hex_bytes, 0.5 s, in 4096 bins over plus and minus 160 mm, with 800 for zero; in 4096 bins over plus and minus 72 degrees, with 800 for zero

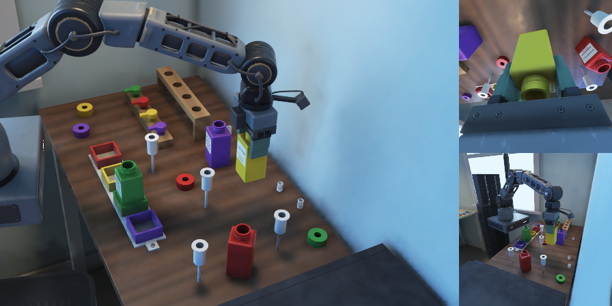R 84 769 1014, 1 100 0, 42 -1 -91, 49. Base. Camera 1728, 3 62 79, 100 -5 0

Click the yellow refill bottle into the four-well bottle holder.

39E4426C58057F97F19AC800800800
